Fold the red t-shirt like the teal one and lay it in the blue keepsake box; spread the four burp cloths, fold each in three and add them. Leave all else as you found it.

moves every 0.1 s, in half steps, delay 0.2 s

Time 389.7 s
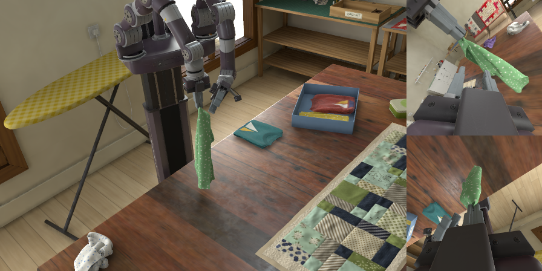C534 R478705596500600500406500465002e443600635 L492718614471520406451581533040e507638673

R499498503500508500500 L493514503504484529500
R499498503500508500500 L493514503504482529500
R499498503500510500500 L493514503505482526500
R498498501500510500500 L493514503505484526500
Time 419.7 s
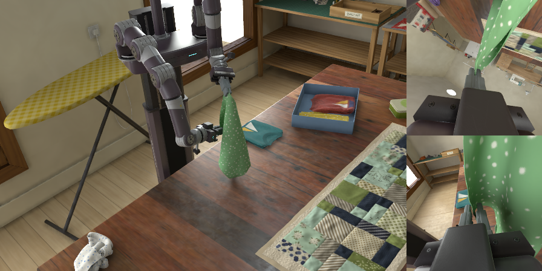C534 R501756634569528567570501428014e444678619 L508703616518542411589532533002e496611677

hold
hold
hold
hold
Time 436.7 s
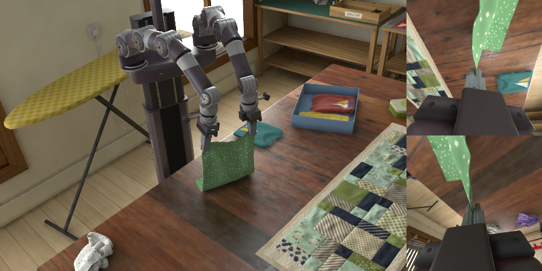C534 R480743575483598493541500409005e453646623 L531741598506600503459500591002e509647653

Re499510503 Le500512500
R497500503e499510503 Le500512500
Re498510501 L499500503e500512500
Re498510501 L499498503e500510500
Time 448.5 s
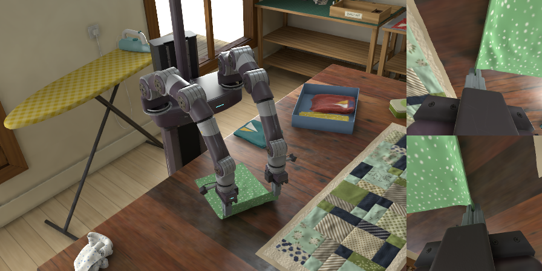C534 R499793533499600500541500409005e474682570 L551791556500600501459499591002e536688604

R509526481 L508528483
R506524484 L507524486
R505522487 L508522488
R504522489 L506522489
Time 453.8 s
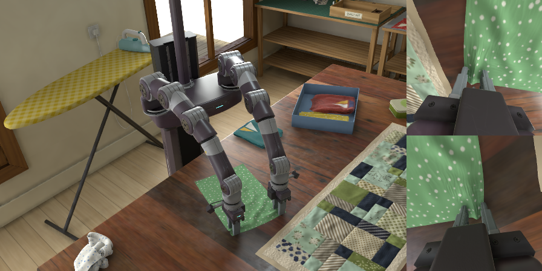C534 R504806526500600499542499409030e475701568 L552804548500600499458501591030e536704601

R495506509500500500497 L498506510500500500497
R495506509 L496506511
R495506509502500499496 L495506509500500500496
R496506511 L496506511
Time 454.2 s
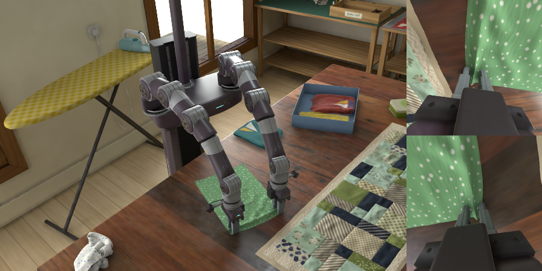C534 R504806527500600499542499409023e475700568 L552804549500600499458501591023e536703601

R495506509500500500496 L496506511501500502496
R496506511 L496506511
R495506509500500500497 L495506509500500500497
R496506511 L496506511
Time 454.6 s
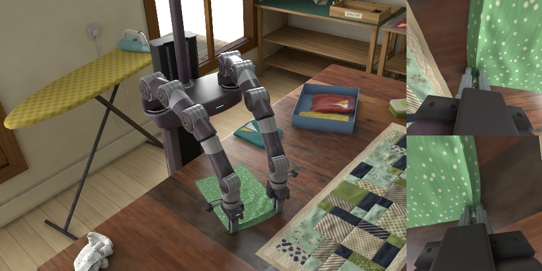C534 R503806528500600499542499409015e475699569 L551804550500600500458500591015e536702601

R495506509503500501494 L496506511500500500494
R494506511503500501494 L496506511503500501494
R493506510 L496506511
L496506511
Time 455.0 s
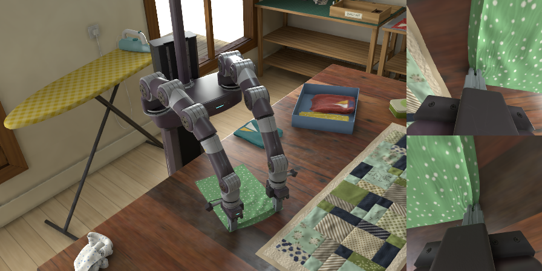C534 R503806529500600500542500409003e475698569 L551804551500600500458501591003e536701601

hold
hold
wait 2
R494490511 L496492511
R492476517 L493478514
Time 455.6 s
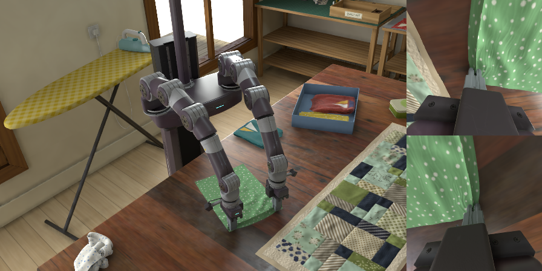C534 R503806529500600500542500409003e475698569 L551804552500600500458500591003e535701601

R493464519500500500495 L493466514498500501495
R491460519 L493462519
R490458522 L492458521500500500500
R490456522 L492458521
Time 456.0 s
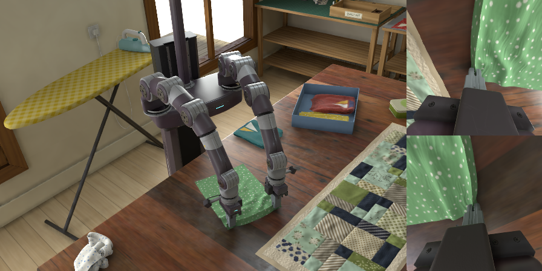C534 R501801532500600500542500409002e475689570 L549800554500600499458500591002e535692602

R489454525 L490456522
R488452527500500500500 L487454525
R486450533 L485448531
R485446535 L485446535
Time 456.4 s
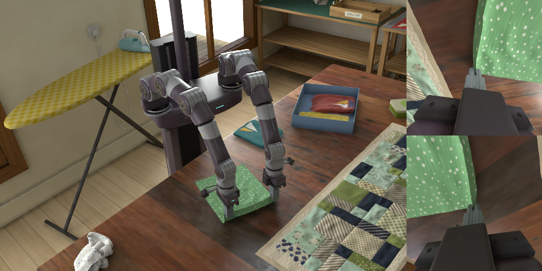C534 R499792536500600500542500409002e474677572 L548791558500600499459501591002e534681604

R483446536 L485444535
R484446538 L483446536
R484448538 L483448536
R483450536 L483448536
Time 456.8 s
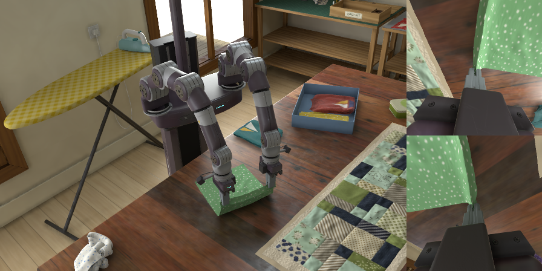C534 R496781543500600499542499409002e471665577 L545780565500600499458501591002e532668609

R482454534 L483452536
R484456533 L484454533
R484458533 L484456533
R484458533 L486458533
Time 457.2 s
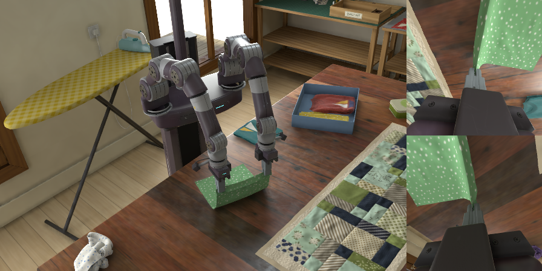C534 R493771550500600499542499409002e468654583 L541770572500600499458501591002e530657615

R486460533 L486460533
R486460533 L485460531
R486462533 L485462531
R487466530 L487466530
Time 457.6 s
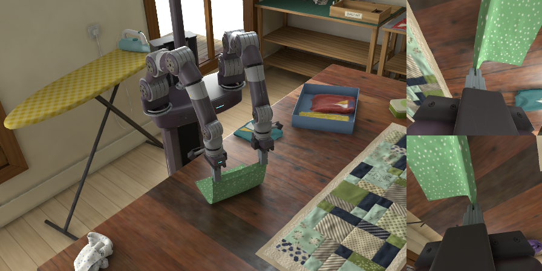C534 R490762557500600500542500409002e465646589 L538761579500600499459500591002e527648621

R491478519 L491478519
L495492509
hold
hold
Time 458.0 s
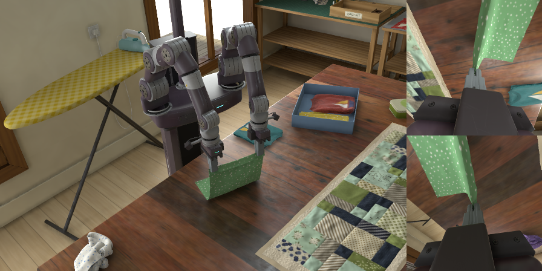C534 R488757562500600500542500409002e463641592 L536755584500600500459500591002e526644625

R499500503
hold
hold
B494500500
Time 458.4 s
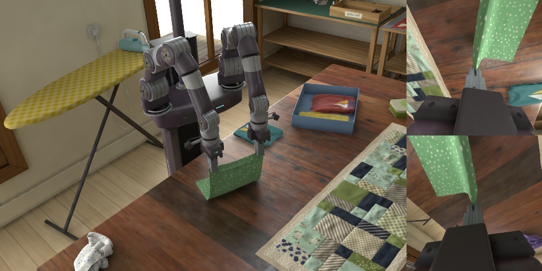C534 R488757561500600500542500409002e463641592 L536756583500600500459500591002e526644625

B481501500
B465502500
B453502500
B447502500
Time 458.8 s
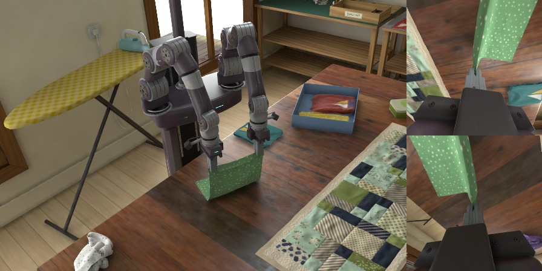C534 R486758565499600501542501409002e460641599 L535757586500600501459499591002e523643632

B448502499
B456502499
B471501500
hold
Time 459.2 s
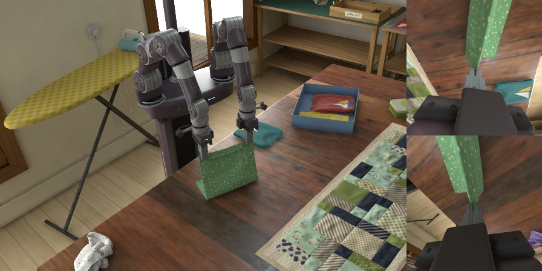C534 R476756587500600499542499409002e451641618 L524755608500600499459501591002e514644650

hold
hold
hold
hold
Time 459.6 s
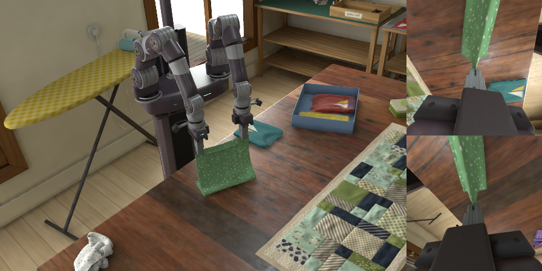C534 R475757590500600500542500409002e450642620 L523756611500600500459500591002e513644653

hold
hold
hold
hold
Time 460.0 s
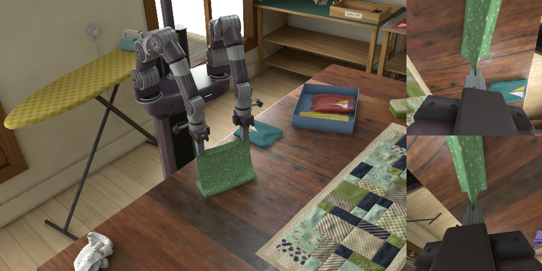C534 R475757590500600500542500409002e450641620 L523756612500600500459500591002e513644653

hold
hold
hold
hold
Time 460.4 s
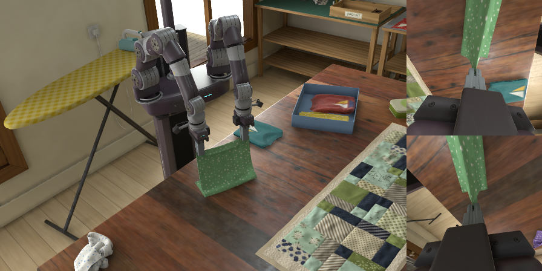C534 R475757589500600500542500409002e450641620 L523756611500600500459500591002e513644653

hold
R495514513 L495514513
R489530525 L489530525
R485536531 L486536533
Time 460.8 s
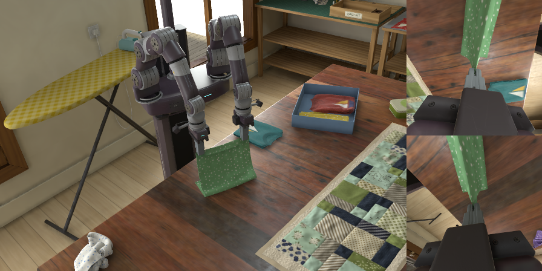C534 R475757590500600500542500409002e450642620 L523756612500600500459500591002e513644653

R487534530 L488534532
R487536530 L487534530
R489536529 L487534530
R487534530 L487534530
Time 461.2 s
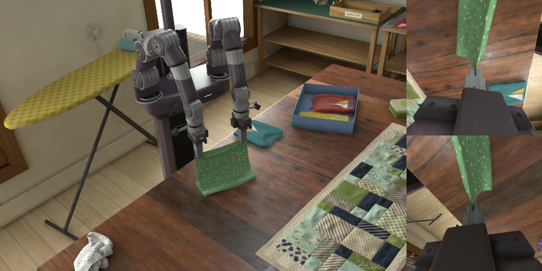C534 R472765596500600500542500409002e452645620 L520764618500600500459500591002e512647651

R487532530 L487532530
R488530527 L487530530
R486530528 L487530530
R487532530 L487532530
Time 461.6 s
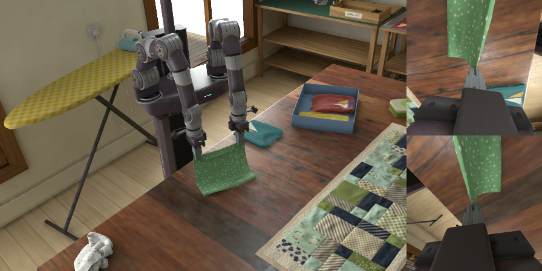C534 R470772601500600500542500409002e454649619 L518771623500600500459500591002e512650650

R487534530 L486534528
R487538530 L487538530
R486540533 L486540533
R486542533 L486540533
